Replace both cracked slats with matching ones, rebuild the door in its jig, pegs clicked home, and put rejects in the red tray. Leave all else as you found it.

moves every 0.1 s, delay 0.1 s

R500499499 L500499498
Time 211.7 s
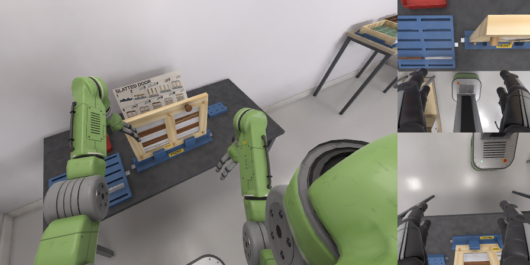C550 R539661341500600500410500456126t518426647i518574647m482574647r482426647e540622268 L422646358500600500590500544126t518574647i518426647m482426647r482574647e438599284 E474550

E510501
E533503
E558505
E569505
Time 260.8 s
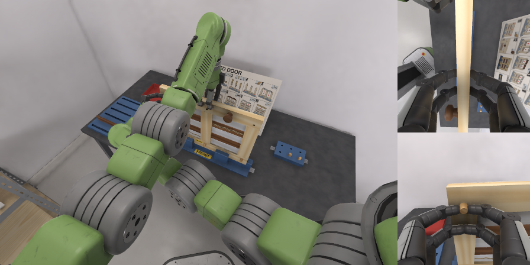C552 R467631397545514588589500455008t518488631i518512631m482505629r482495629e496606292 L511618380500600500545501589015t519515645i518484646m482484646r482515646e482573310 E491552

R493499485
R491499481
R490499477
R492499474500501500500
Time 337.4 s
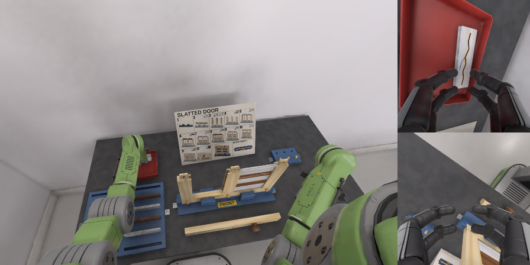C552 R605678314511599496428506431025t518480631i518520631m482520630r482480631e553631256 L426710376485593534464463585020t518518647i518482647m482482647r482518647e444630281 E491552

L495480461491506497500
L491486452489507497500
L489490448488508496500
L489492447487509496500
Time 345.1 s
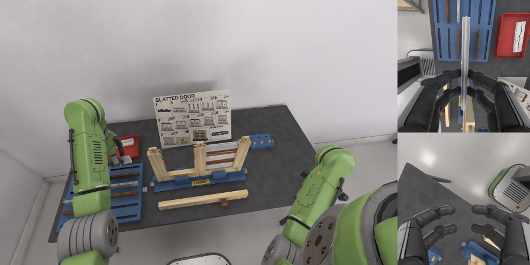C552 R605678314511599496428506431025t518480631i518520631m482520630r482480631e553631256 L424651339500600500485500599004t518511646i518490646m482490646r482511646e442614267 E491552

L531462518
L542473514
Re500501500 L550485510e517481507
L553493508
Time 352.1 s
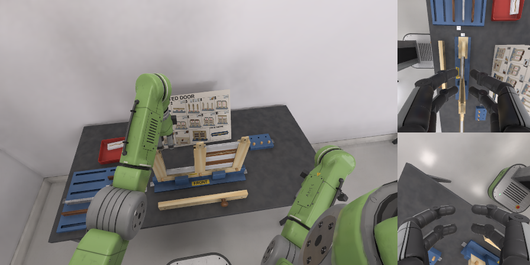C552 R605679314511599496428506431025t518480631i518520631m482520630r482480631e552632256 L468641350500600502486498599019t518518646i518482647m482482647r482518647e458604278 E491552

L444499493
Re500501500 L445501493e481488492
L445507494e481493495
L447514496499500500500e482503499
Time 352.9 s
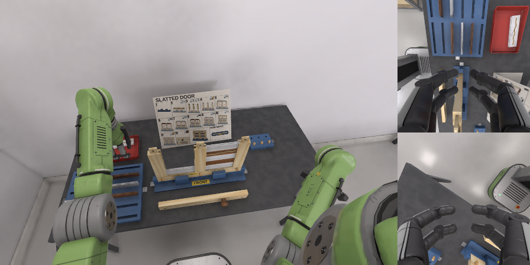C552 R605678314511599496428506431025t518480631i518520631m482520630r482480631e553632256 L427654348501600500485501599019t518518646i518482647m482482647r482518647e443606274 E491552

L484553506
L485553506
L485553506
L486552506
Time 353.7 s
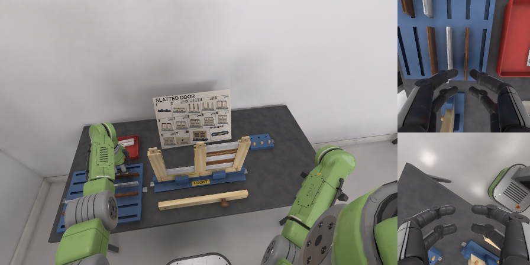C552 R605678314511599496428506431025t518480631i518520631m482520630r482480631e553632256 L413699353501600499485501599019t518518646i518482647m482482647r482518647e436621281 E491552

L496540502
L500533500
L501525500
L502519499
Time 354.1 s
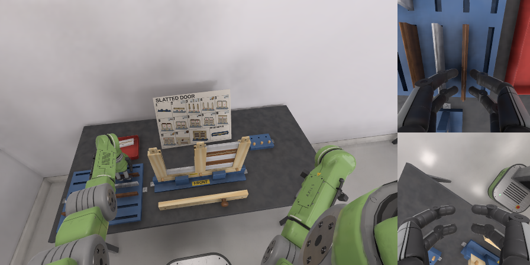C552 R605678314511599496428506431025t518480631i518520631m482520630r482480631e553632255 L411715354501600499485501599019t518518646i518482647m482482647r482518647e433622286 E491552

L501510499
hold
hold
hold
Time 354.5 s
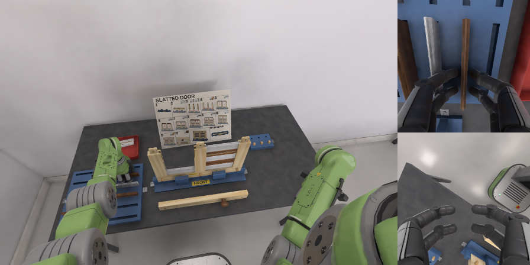C552 R605678314511599496428506431025t518480631i518520631m482520630r482480631e553632255 L411719354500600500485500599019t518518646i518482647m482482647r482518647e433622288 E491552

hold
hold
L501500500
hold
hold
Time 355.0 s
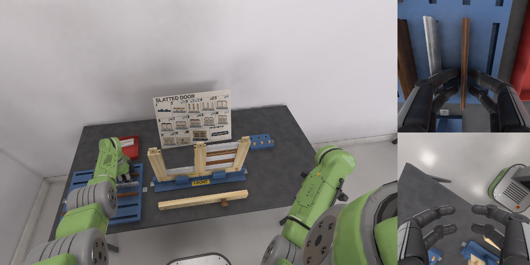C552 R605678314511599496428506431025t518480631i518520631m482520630r482480631e553632256 L412719354500600500485500599019t518518646i518482647m482482647r482518647e433622288 E491552

hold
Lt500496500i500506500m500506500r500495500
hold
Lt500496500i500506500r500495500
Lt500496501i500506500m500506500r500495500
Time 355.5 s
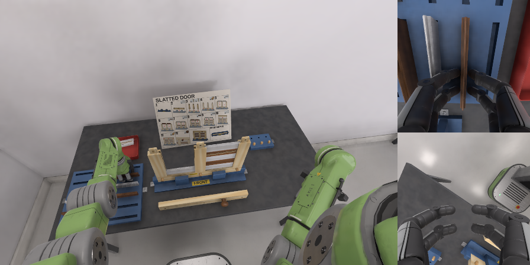C552 R605678314511599496428506431025t518480631i518520631m482520630r482480631e553632256 L412719354500600500485500599011t518514646i518486647m482487647r482514647e433622288 E491552

Lt500496501i500506500m500506500r500495500
Lt500495500i500502500m500503500r500497500
Lt500494497i500509496m500509496r500491496
Lt500489494i500518491m500517491r500483492
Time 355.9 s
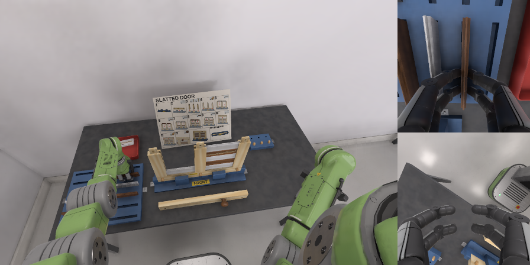C552 R605678314511599496428506431025t518480631i518520631m482520630r482480631e553632256 L412719354500600500485500599007t518511648i518489648m482489648r482512648e433622288 E491552

Lt500485491i500526486m500524486r500476487
Li500524487m500523487r500477488
Lm500522488
hold
L500494499
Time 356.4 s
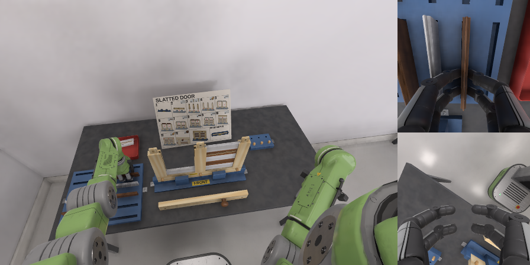C552 R605678314511599496428506431025t518480631i518520631m482520630r482480631e553632256 L412719354500600500485500599004t518511646i518491647m482490646r482510646e433622288 E491552

L500485499
L500475499
L501465499
L502457497
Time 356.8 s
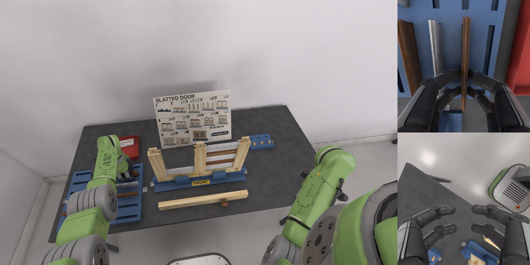C552 R605678314511599496428506431025t518480631i518520631m482520630r482480631e553632255 L412714354500600501485499599004t518511646i518491647m482490646r482510646e434623285 E491552

L504452496
L507450494
L510448493
L512448493
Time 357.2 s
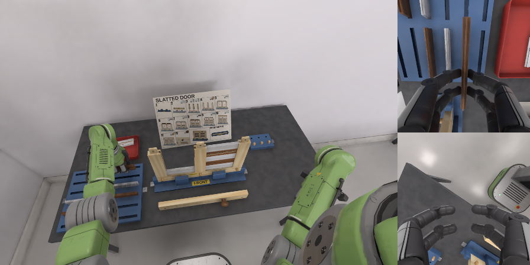C552 R605678314511599496428506431025t518480631i518520631m482520630r482480631e553632256 L413694353500600501485499599004t518511646i518491647m482490646r482510646e436622279 E491552

L512447492
L511447492
L511447492
L512447492
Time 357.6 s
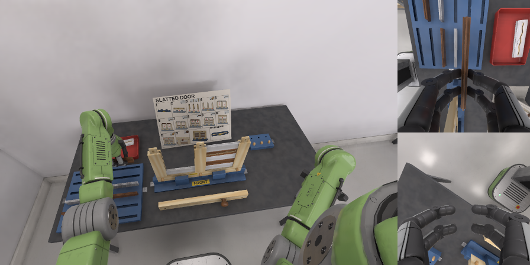C552 R605679314511599496428506431025t518480631i518520631m482520630r482480631e553632256 L418672350500600502485498599004t518511646i518491647m482490646r482510646e439617275 E491552

L512447492
L516449493
L522451494
L532459496498500500500
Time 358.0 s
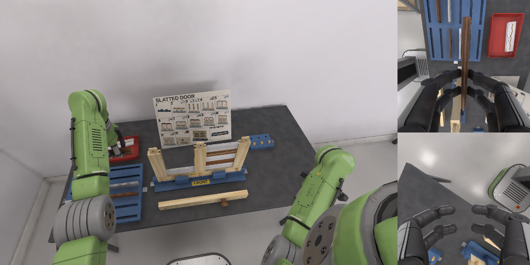C552 R605678314511599496428506431025t518480631i518520631m482520630r482480631e553632256 L424650347500600501485498599004t518511646i518491647m482490646r482510646e441607274 E491552

L542470499
L549482502
L553492504
L554497505
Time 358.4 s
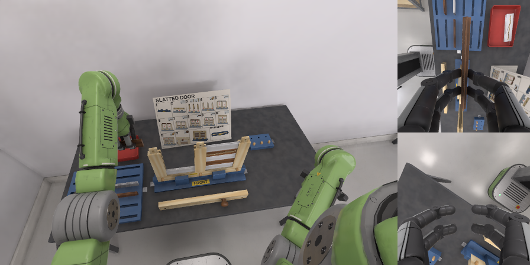C552 R605678314511599496428506431025t518480631i518520631m482520630r482480631e553632256 L440637347499600500485500599004t518511646i518491647m482490646r482510646e447599274 E491552

L554500505
L554500505
L553500505e520497510
L551500505e520493509
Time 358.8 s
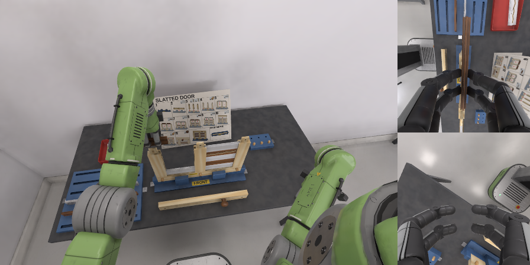C552 R605679314511599496428506431025t518480631i518520631m482520630r482480631e553632256 L463637350499600499485500599004t518511646i518491647m482490646r482510646e455599277 E491552

Re500499500 L546500504e519491508
L537502503e516497508
L525504502e511501506
L514504500
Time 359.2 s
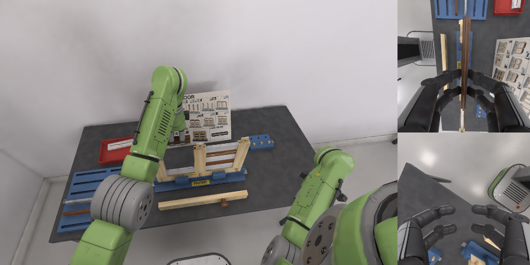C552 R605679314511599496428506431025t518480631i518520631m482520630r482480631e552632256 L483638352499600499485501599004t518511646i518491647m482490646r482510646e463597281 E491552

hold
hold
hold
L499499499
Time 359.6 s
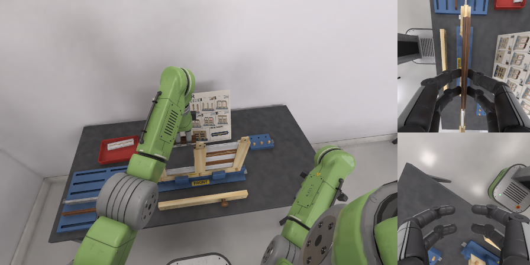C552 R605679314511599496428506431025t518480631i518520631m482520630r482480631e552632256 L486639352499600500485500599004t518511646i518491647m482490646r482510646e465597281 E491552

L499501499
L498503499501499501500
L497506498
L498510498
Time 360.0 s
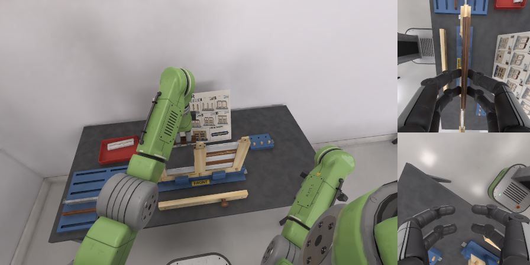C552 R605679314511599496428506431025t518480631i518520631m482520630r482480631e553632256 L486639352499600500484500599004t518511646i518491647m482490646r482510646e465598281 E491552

L499514498
L499518498
L499518499
L499515499
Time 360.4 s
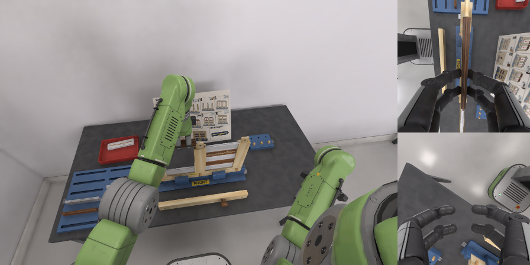C552 R605679314511599496428506431025t518480631i518520631m482520630r482480631e553632256 L486645352499600500484499599004t518511646i518491647m482490646r482510646e465602280 E491552

L499509499
hold
L499500499
hold
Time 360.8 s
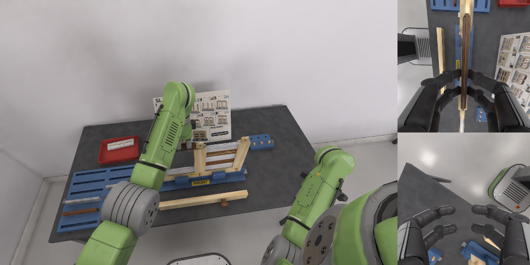C552 R605679314511599496428506431025t518480631i518520631m482520630r482480631e553632256 L486650352499600500484499599004t518511646i518491647m482490646r482510646e464605280 E491552

hold
hold
hold
L498499498
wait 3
L499509499
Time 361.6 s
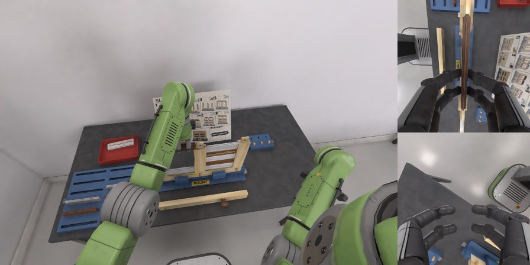C552 R605679314511599496428506431025t518480631i518520631m482520630r482480631e553632256 L486650352499600500484499599004t518511646i518491647m482490646r482510646e464605280 E491552

L499519499
L499532499500500499500
L499539499
L499544498
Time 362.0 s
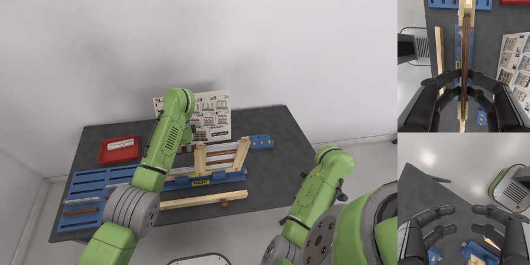C552 R605679314511599496428506431025t518480631i518520631m482520630r482480631e552632256 L486658352499600500484500599004t518511646i518491647m482490646r482510646e464609280 E491552

L499545498
L499545499
L499541499
L499531499
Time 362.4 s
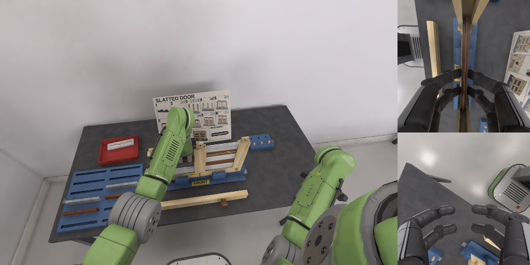C552 R605679314511599496428506431025t518480631i518520631m482520630r482480631e553632256 L486677352499600500484500599004t518511646i518491647m482490646r482510646e464618278 E491552

L499522498
L499514499
L499510499t500489496i500517492m500517492r500482492
Lt500496499i500506498m500506498r500494498
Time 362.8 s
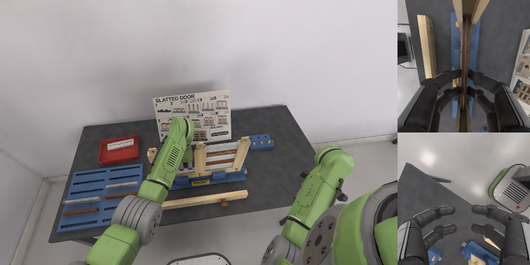C552 R605679314511599496428506431025t518480631i518520631m482520630r482480631e553632256 L486688352499600500484500599004t518511646i518491647m482490646r482510646e463622278 E491552

Lt500501500i500499500m500499500r500501500
Li500499500m500499500r500501500
Lt500502500i500499500m500499500r500502500
Lt500502500i500498500m500498500r500502500
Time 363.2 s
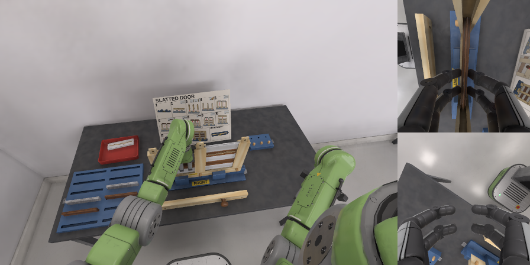C552 R605679314511599496428506431025t518480631i518520631m482520630r482480631e553632256 L486689352500600500484500599008t518513646i518488647m482488647r482513647e463622278 E491552

L499500499t500505499i500493499m500494499r500505499
Lt500505500r500505500
Lt500503500
Li500498500m500498500
hold
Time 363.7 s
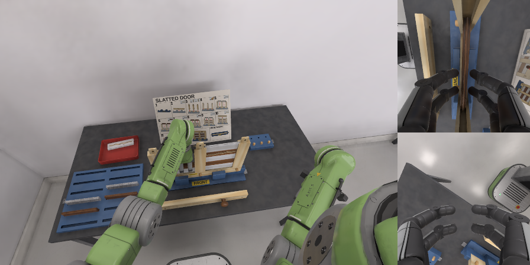C552 R605679314511599496428506431025t518480631i518520631m482520630r482480631e553632256 L486689352499600500484500599019t518518646i518482646m482483646r482517647e463622278 E491552

hold
L499490499
L499479499
L500466499
L500456499
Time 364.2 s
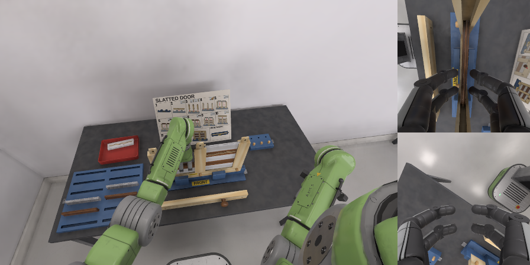C552 R605679314511599496428506431025t518480631i518520631m482520630r482480631e553632256 L485685352500600501484499599020t518518646i518482646m482482646r482518647e463621278 E491552

L499449499
L499445499
L499444499
L498444499
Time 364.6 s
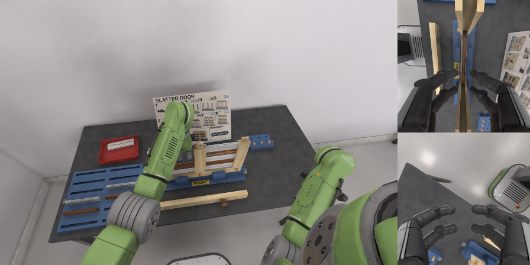C552 R605679314511599496428506431025t518480631i518520631m482520630r482480631e553632256 L485665352500600501484499599020t518518646i518482646m482482646r482518647e463614278 E491552

L492449498
L482457497
Re500501500 L465474495e486479495
L451490493
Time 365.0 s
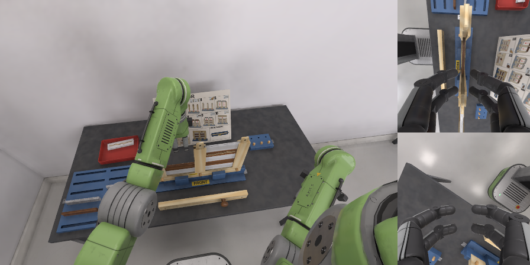C552 R605679314511599496428506431025t518480631i518520631m482520630r482480631e552632256 L482644352500600501484499599020t518518646i518482646m482482646r482518647e462603279 E491552

L444498492
L442500493
L443499493499501500500
L444500493
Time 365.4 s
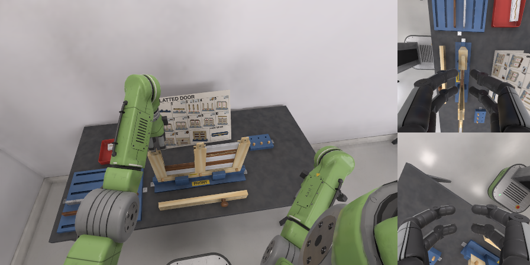C552 R605680314511599496428506431025t518480631i518520631m482520630r482480631e553633256 L461642349500600501484499599020t518518646i518482646m482482646r482518647e454601275 E491552

L445505493e482505495
L447513492e483510496
Re500501501 L453525492e485515496
Re500498500 L462535494e488518495
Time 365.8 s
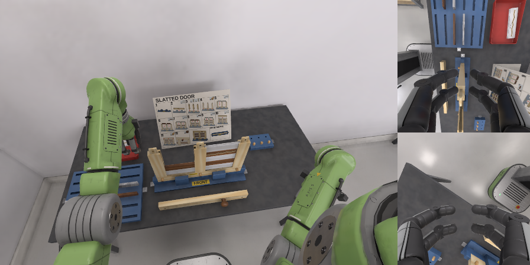C552 R605678314511599496428506431025t518480631i518520631m482520630r482480631e553632256 L437643347501600500485500599020t518518646i518482646m482482646r482518647e446602273 E491552

L472546494
L480551495
L485553495
L486553496
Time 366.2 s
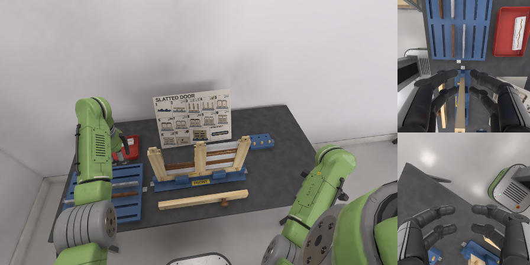C552 R605678314511599496428506431025t518480631i518520631m482520630r482480631e553631256 L425661345501600499485501599020t518518646i518482646m482482646r482518647e442610271 E491552

L487554496
L487554496
L486554496
L487553496
